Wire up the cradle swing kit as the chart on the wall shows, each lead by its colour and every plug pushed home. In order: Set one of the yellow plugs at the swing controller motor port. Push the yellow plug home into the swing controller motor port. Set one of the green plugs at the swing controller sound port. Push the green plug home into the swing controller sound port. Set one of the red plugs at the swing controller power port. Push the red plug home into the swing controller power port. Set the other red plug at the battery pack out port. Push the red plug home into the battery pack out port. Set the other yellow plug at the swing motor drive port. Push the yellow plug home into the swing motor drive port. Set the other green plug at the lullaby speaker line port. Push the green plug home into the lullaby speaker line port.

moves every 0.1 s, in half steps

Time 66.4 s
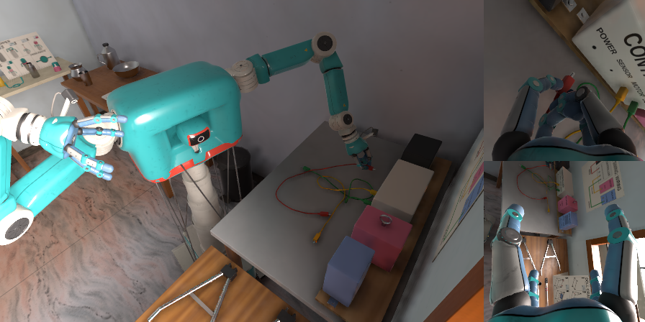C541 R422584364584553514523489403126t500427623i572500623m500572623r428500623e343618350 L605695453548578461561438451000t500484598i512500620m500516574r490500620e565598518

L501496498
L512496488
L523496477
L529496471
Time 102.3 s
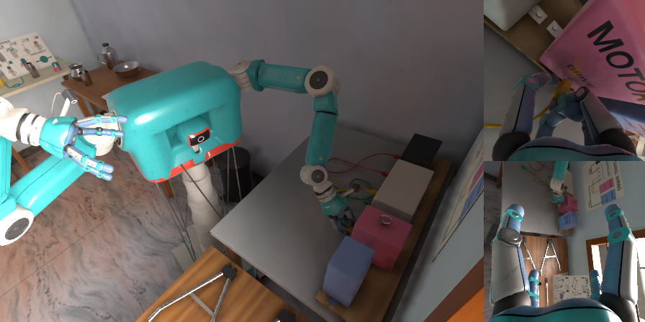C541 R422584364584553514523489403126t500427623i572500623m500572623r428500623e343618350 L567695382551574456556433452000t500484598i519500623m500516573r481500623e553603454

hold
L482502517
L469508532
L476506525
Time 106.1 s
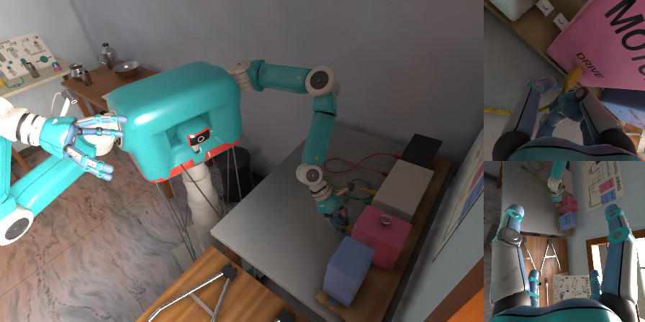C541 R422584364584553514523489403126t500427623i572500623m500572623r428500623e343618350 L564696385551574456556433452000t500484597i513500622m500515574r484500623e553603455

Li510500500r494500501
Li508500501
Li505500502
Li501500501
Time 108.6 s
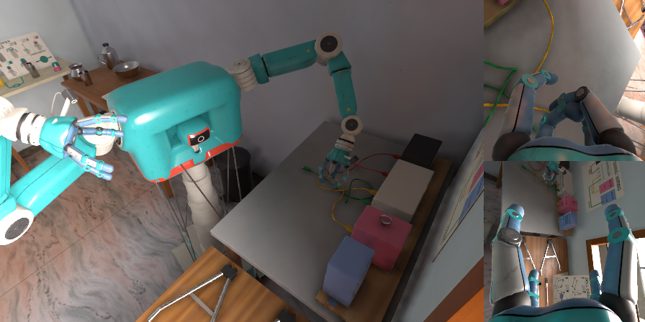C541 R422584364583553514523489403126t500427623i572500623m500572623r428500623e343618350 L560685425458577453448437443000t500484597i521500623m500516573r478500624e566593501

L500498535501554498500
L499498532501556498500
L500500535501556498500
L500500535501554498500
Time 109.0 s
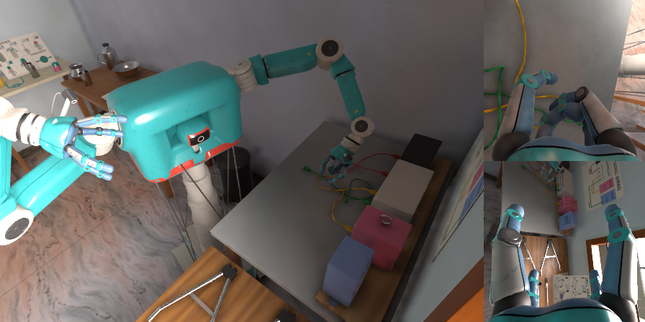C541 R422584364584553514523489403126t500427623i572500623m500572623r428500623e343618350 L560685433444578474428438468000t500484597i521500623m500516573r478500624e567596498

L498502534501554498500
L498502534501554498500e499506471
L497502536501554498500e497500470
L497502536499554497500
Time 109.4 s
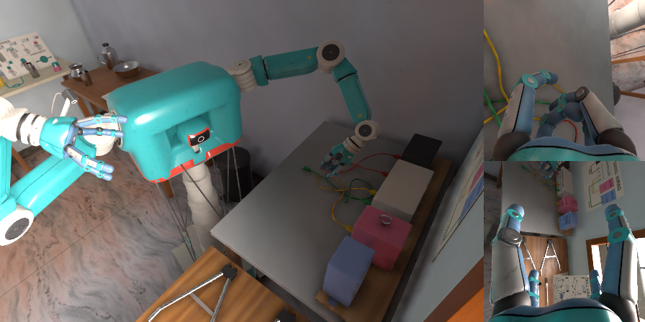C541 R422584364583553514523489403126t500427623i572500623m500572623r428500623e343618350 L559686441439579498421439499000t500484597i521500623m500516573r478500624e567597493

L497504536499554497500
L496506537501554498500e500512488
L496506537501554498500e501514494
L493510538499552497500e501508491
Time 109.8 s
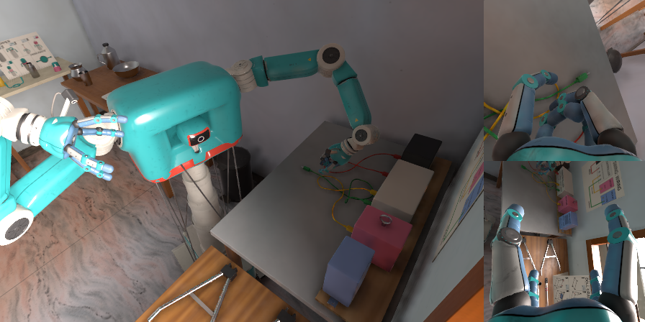C541 R422584364583553514523489403126t500427623i572500623m500572623r428500623e343618350 L559688450444580522426440531000t500484598i521500623m500516573r478500624e567599490

L491512541499552497500e499500490
L490514540499546497500e500502496
L489516538498538499500e504514509
L488522535500526500500
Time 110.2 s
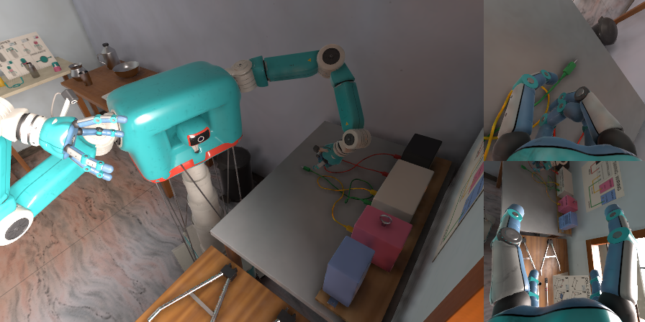C541 R422584364584553514523489403126t500427623i572500623m500572623r428500623e343618350 L557692458455581538439441553000t500484597i521500623m500516573r478500624e567600491

L488522528500516500500
L491512515
hold
hold
L499498502
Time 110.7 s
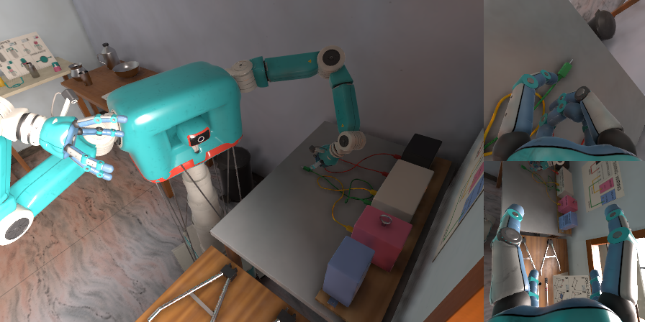C541 R422584364584553514523489403126t500427623i572500623m500572623r428500623e343618350 L556694461457581540441441556000t500484598i521500623m500516573r478500624e567602492

L498502503
L492514509
L485528514
L480536518500498500500
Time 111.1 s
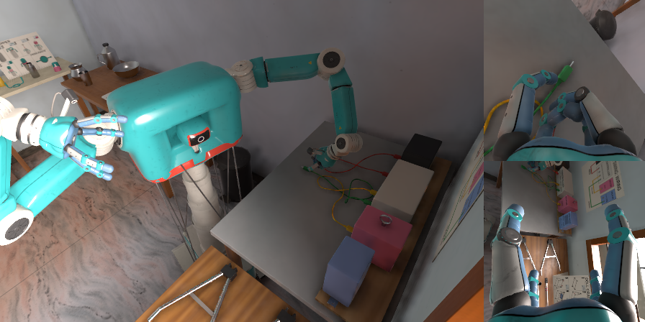C541 R422584364583553514523489403126t500427623i572500623m500572623r428500623e343618350 L553699463457581540441441555000t500484597i521500623m500516573r478500624e567603492

L480538521501496498500
L482532517
L486520512
L493510508
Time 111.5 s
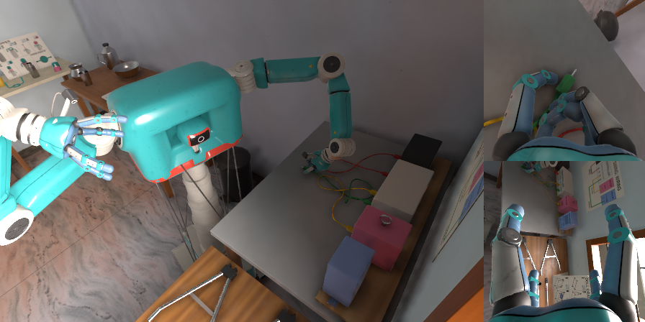C541 R422584364583553514523489403126t500427623i572500623m500572623r428500623e343618350 L550705466456581540440441554000t500484597i521500623m500516573r478500624e568607492

hold
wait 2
L500496500
L500494500
L500494500500498500500
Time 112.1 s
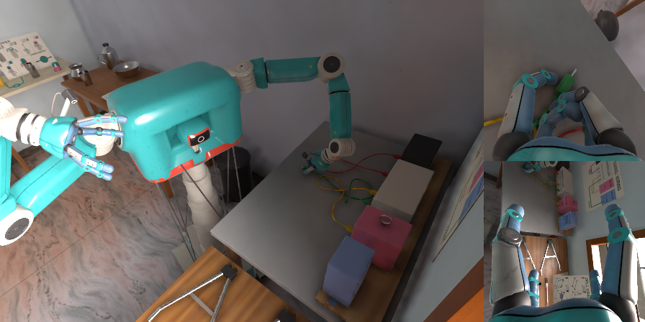C541 R422584364584553514523489403126t500427623i572500623m500572623r428500623e343618350 L550705466456581540440441554000t500484597i521500623m500516573r478500624e568607492

hold
hold
Li492500500r508500500
Li485500495r516500495
Li483500492r518500492
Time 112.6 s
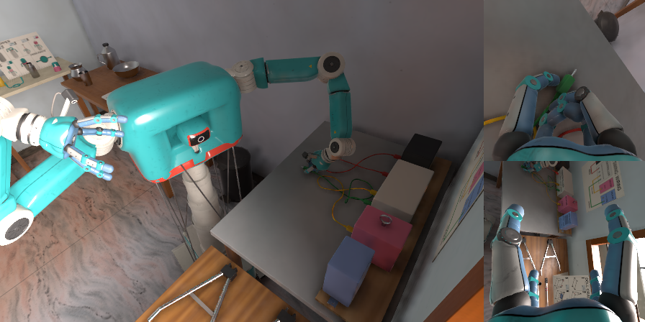C541 R422584364584553514523489403126t500427623i572500623m500572623r428500623e343618350 L550705466456581539440441554000t500484598i515500623m500516573r485500623e568607493

Li483500491r518500490
Li483500489r517500489
Li483500489r517500489
hold
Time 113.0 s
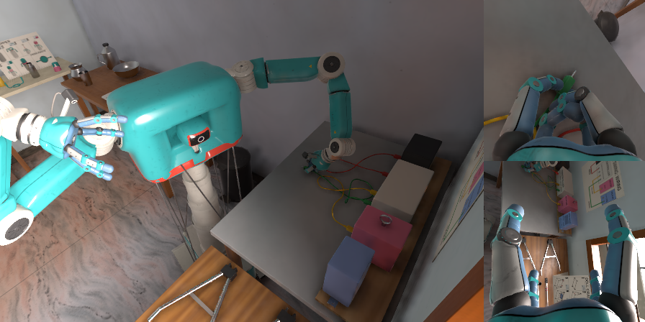C541 R422584364584553514523489403126t500427623i572500623m500572623r428500623e343618350 L550705466456581539440441554000t500484597i511500620m500516573r489500621e568607492

hold
hold
L498480496
L497460489
L493446477499492502500
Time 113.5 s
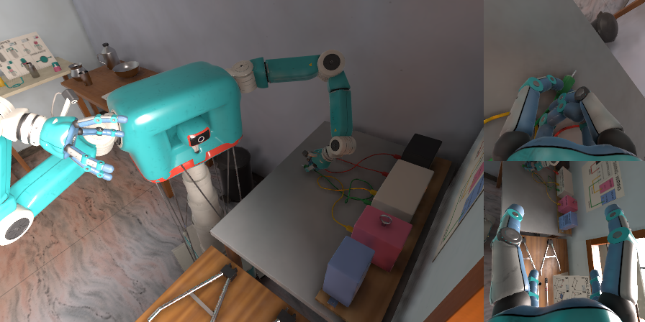C541 R422584364583553514523489403126t500427623i572500623m500572623r428500623e343618350 L550701465456581539440441554000t500484597i511500620m500516573r489500621e568605493

L487444464499482502500e497472501
L483448455500470500500e497472498
L482458449500460500500
L480468448500456500500
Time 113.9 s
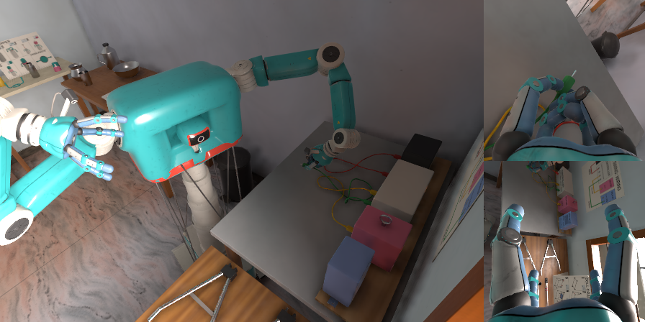C541 R422584364584553514523489403126t500427623i572500623m500572623r428500623e343618350 L547691455449581529430441540000t500484597i511500620m500516573r489500621e567599494

L479474450502454501500
L479476450501452503500
L481480451499450502500
L480484453500450500500e499488506
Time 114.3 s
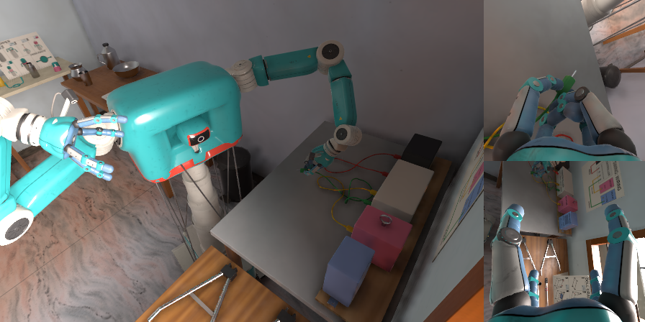C541 R422584364584553514523489403126t500427623i572500623m500572623r428500623e343618350 L542686444441580510421440513000t500484597i511500620m500516573r489500621e567598495

L480486453500450500500
L480488453500450500500
L480490455500450500500
L479490454497450501500
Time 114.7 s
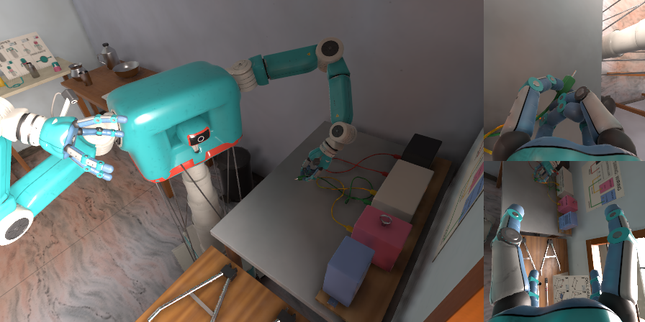C541 R422584364583553514523489403126t500427623i572500623m500572623r428500623e343618350 L538684433442580488421441483000t500484597i511500620m500516573r489500621e567596496

L479490454497450501500
L479492454500450500500e496484488
L479494454500450500500e494478480
L480494453500450500500e492474471
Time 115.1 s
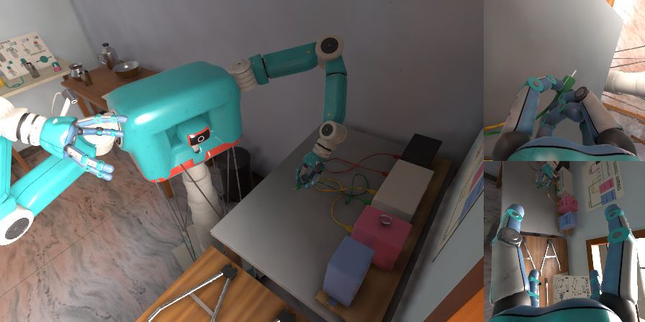C541 R422584364584553514523489403126t500427623i572500623m500572623r428500623e343618350 L534683422450580467433440455000t500484597i511500620m500516573r489500621e566593494

L480496453500448500500e487470459
L480496453500448500500e480462444
L478496452500450500500
L479498450498450499500
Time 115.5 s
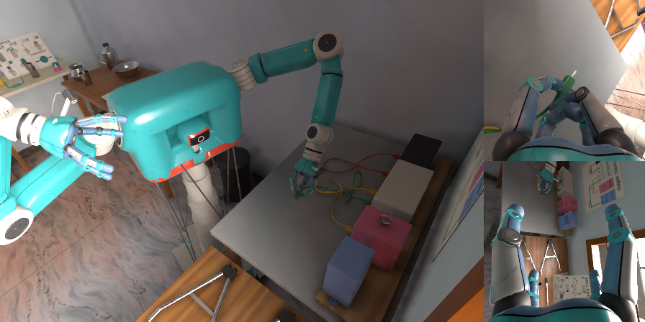C541 R422584364583553514523489403126t500427623i572500623m500572623r428500623e343618350 L530683410466580451455440434000t500484597i511500620m500516573r489500621e562585482

L481500451498448499500
L481498451500448500500
L481498451500450500500
L481500451498450499500e436484417
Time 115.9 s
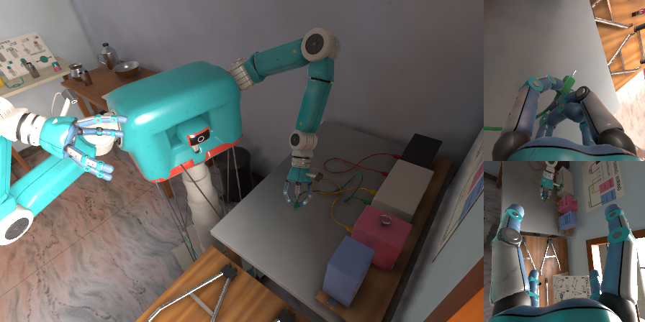C541 R422584364583553514523489403126t500427623i572500623m500572623r428500623e343618350 L526683399486580442483440422000t500484597i511500620m500516573r489500621e549576461

L482502449498450499500e441498427
L482504449500450500500e444506434
L481504446500450500500e446512439
L482504445501450498500e447518445
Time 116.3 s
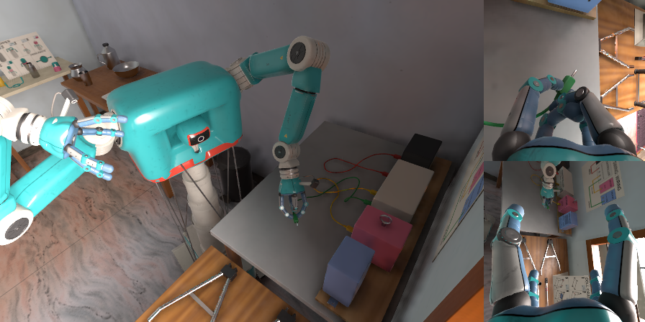C541 R422584364583553514523489403126t500427623i572500623m500572623r428500623e343618350 L523684387509580440513440421000t500484597i511500620m500516573r489500621e537577447

L484506446501450498500e451524449
L485508444500450500500e457530455
L486510442499450502500e465546458
L487512441500452500500e473558463
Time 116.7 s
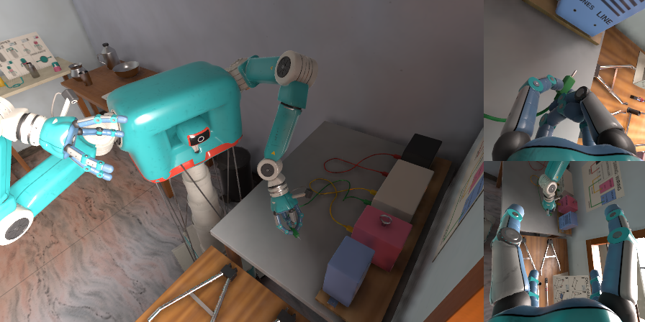C541 R422584364583553514523489403126t500427623i572500623m500572623r428500623e343618350 L520687375530580448540440431000t500484597i511500620m500516573r489500621e528584436

L490514440500454500500e476564467
L496518441500460500500e469564467
L504520444500468500500e468562471
L510522452498480499500e476554481
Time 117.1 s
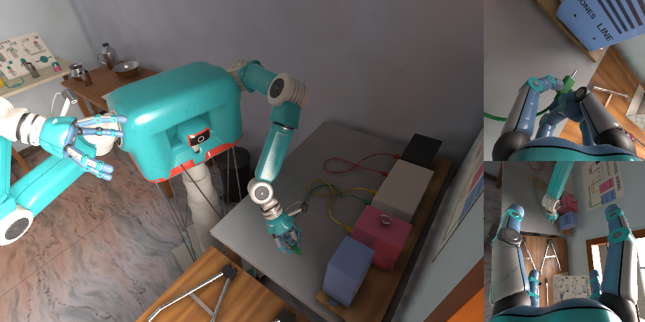C541 R422584364583553514523489403126t500427623i572500623m500572623r428500623e343618350 L520691362544580459559440446000t500484597i511500620m500516573r489500621e521597430

L515520464498490499500e482542487
L511510481
hold
hold
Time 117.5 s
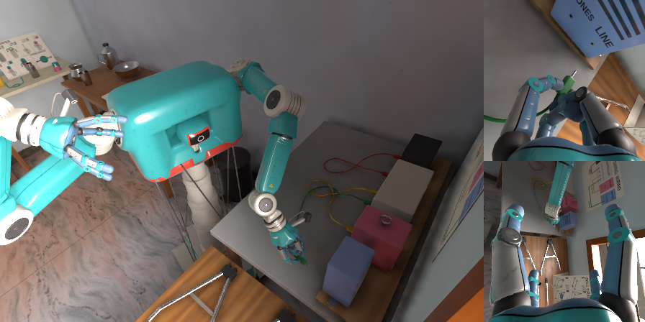C541 R422584364583553514523489403126t500427623i572500623m500572623r428500623e343618350 L523694357546580461561440449000t500484597i511500620m500516573r489500621e519603428

hold
hold
hold
L501496498
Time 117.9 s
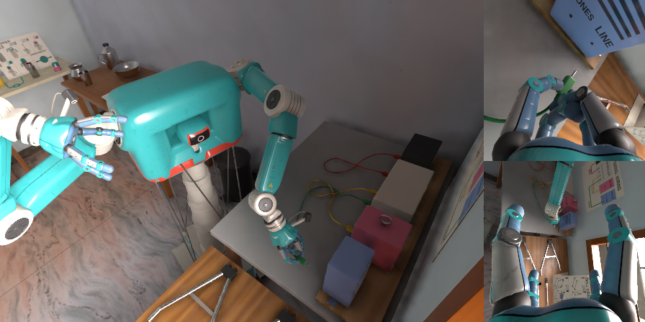C541 R422584364583553514523489403126t500427623i572500623m500572623r428500623e343618350 L523694357546580461561440449000t500484597i511500620m500516573r489500621e519603428

L512498491
L525500482
L533500476
L534500474
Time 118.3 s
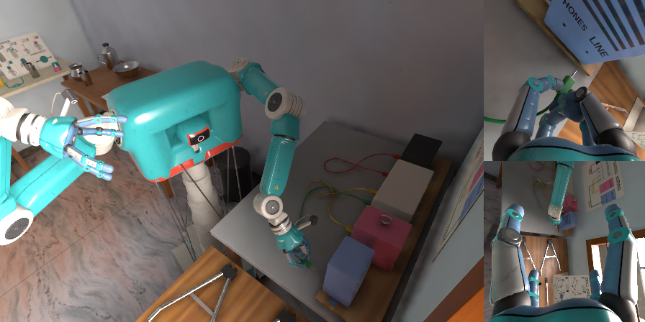C541 R422584364583553514523489403126t500427623i572500623m500572623r428500623e343618350 L528695354546580461561440449000t500484597i511500620m500516573r489500621e520606428

L529500480
L520500486500502500500
L511498493
hold
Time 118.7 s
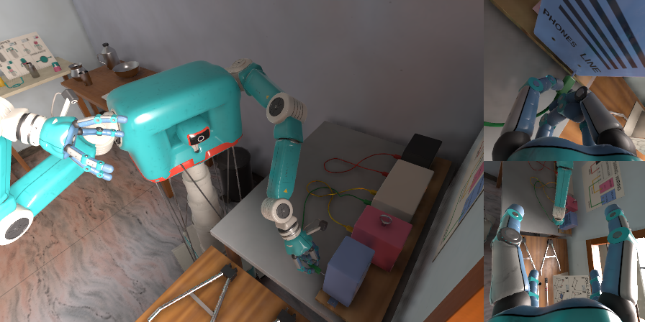C541 R422584364583553514523489403126t500427623i572500623m500572623r428500623e343618350 L532695350546580461561440448000t500484597i511500620m500516573r489500621e521609428

hold
hold
hold
hold
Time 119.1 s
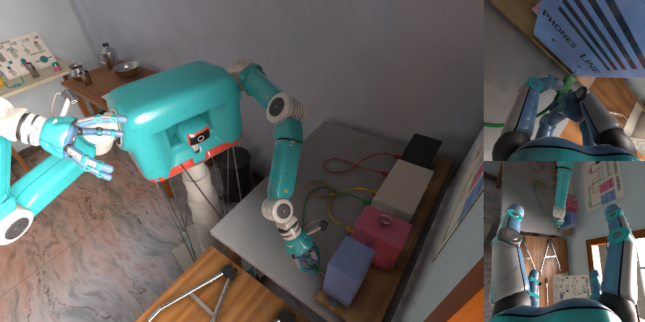C541 R422584364583553514523489403126t500427623i572500623m500572623r428500623e343618350 L532695350546580461561440448000t500484597i511500620m500516573r489500621e521609428

L501494498
L505494496
L509496494
L510498492
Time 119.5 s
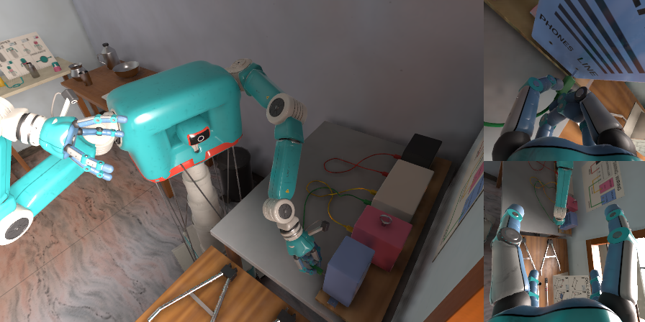C541 R422584364584553514523489403126t500427623i572500623m500572623r428500623e343618350 L534695349546580461561440448000t500484597i511500620m500516573r489500621e521610428

L517496487
L521496485
hold
hold
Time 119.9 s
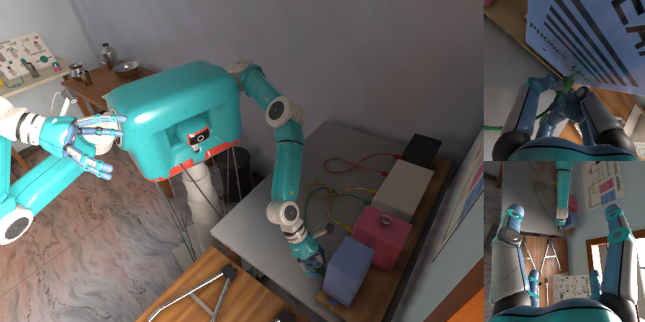C541 R421584364584553514523488403126t500427623i572500623m500572623r428500623e343618350 L536695347545580461561440448000t500484597i511500620m500516573r489500620e521613428

L509496496
hold
hold
Li509500499r491500499
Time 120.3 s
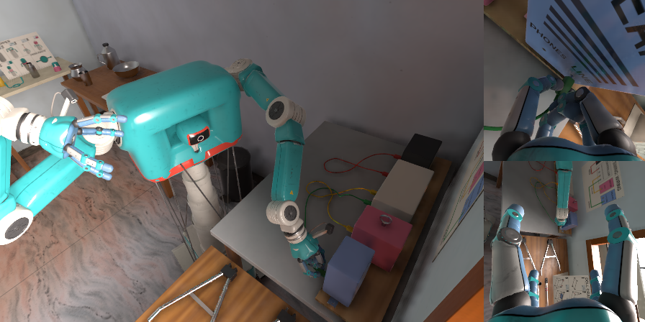C541 R421584364584553514523488403126t500427623i572500623m500572623r428500623e343618350 L536695347545580461561440448000t500484597i511500620m500516573r489500620e521613428

hold
Li509500499r491500499
L499498502i509500501r491500501
Li503500503r497500503
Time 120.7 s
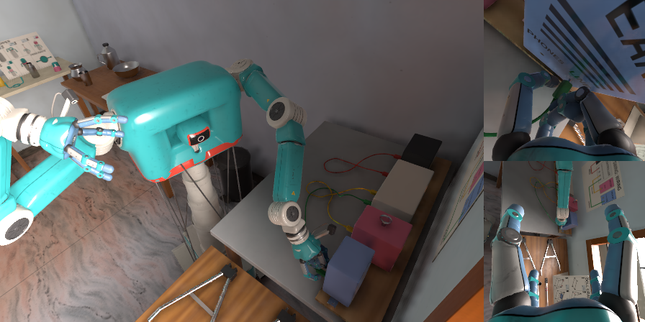C541 R422584364583553514523489403126t500427623i572500623m500572623r428500623e343618350 L537695347546580461561440448000t500484597i520500618m500516573r480500619e521613428

Li498500503r501500503
Lr503500503
Li497500502
hold
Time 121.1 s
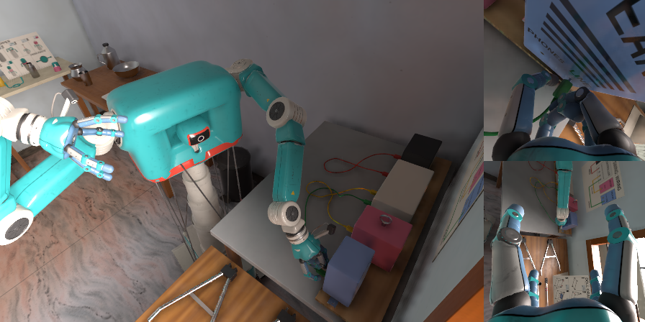C541 R422584364583553514523489403126t500427623i572500623m500572623r428500623e343618350 L537695347546580461561440448000t500484597i519500622m500516573r480500623e521613428

hold
Lr501500500
hold
L497498505
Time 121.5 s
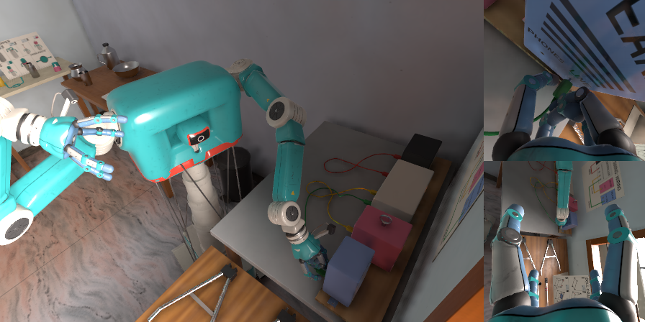C541 R422584364583553514523489403126t500427623i572500623m500572623r428500623e343618350 L537695347546580461561440448000t500484597i519500623m500516573r481500623e521613428

L481502516501500503500
L467504527502500504500
L475502522e498484496
hold
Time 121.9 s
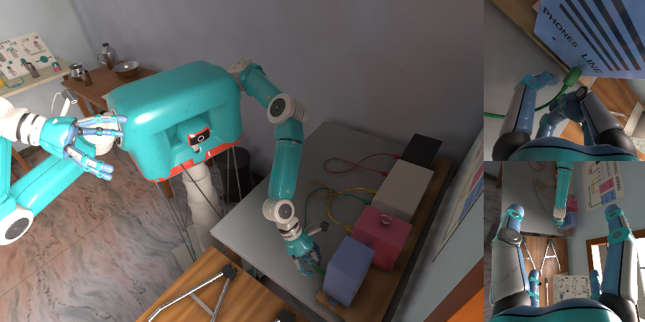C541 R422584364584553514523488403126t500427623i572500623m500572623r428500623e343618350 L532696350545581462562441448000t500484597i519500623m500516572r482500623e521610428

L496498502
hold
Li491500500r508500500
Lr509500500
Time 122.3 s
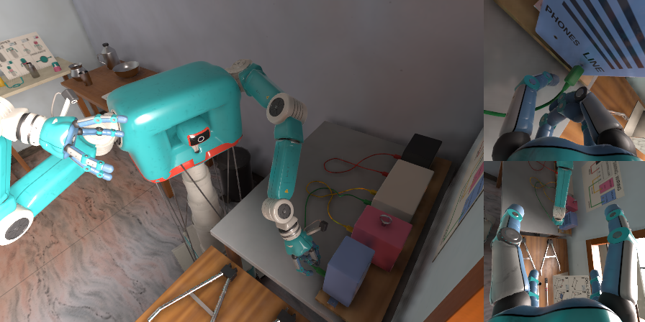C541 R422584364584553514523489403126t500427623i572500623m500572623r428500623e343618350 L532696351544581462562441448000t500484597i517500623m500516573r483500623e521610428

Li491500500r509500500
Li493500500r507500500
hold
hold
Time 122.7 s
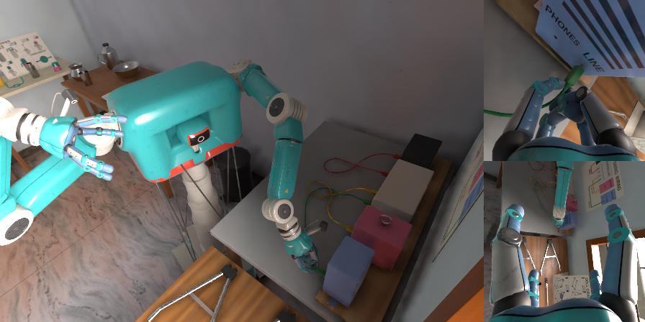C541 R422584364583553514523489403126t500427623i572500623m500572623r428500623e343618350 L532696351544581462562441448000t500484597i509500624m500516572r492500624e521610428

Li496500499r503500499
Li495500498r504500498
Li494500496r505500497
Li493500495r506500496
Li492500494r507500495
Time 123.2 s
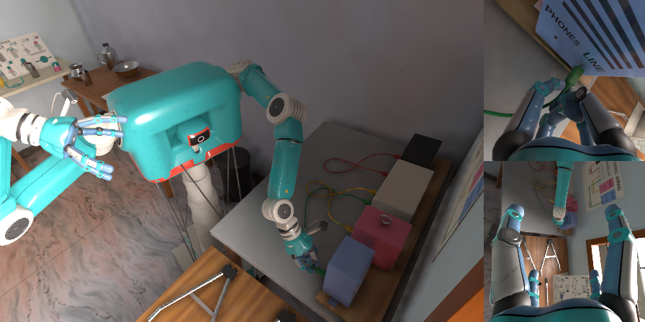C541 R422584364583553514523489403126t500427623i572500623m500572623r428500623e343618350 L532696351544581462562441448000t500484597i507500623m500516573r492500623e521610428

Lr507500495
hold
L499496502
L504496498
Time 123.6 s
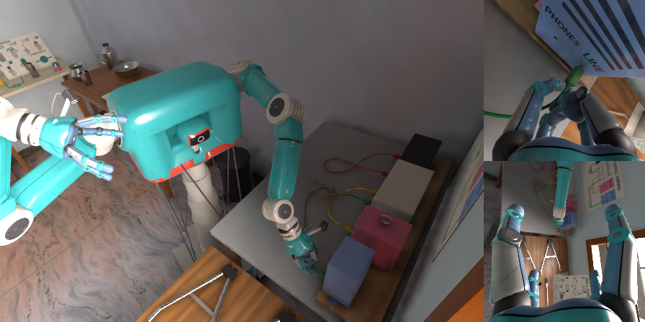C541 R422584364583553514523489403126t500427623i572500623m500572623r428500623e343618350 L532696350544581462562441448000t500484597i507500622m500516573r493500622e521610428

L510494495
L517492491i500500502r501500502
L523490488r502500502
L528488484i498500501r503500501
